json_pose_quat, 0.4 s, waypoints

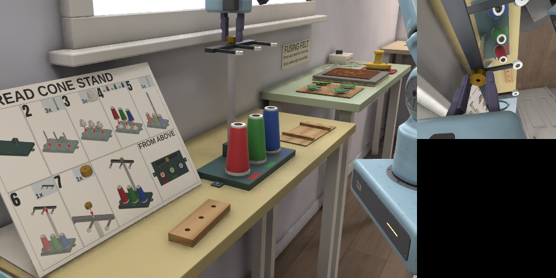R 437 -235 316, 0 0 -100, -84 55 0, 26. Camera 504 806 420, 0 -95 -32, -100 0 -1
{"arm": {"position": [0.437, -0.235, 0.316], "rotation": [0.003, -0.477, 0.879, 0.000], "gripper": 0.026}}

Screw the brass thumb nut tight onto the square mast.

{"arm": {"position": [0.446, -0.230, 0.316], "rotation": [0.003, -0.063, 0.998, -0.001], "gripper": 0.000}}
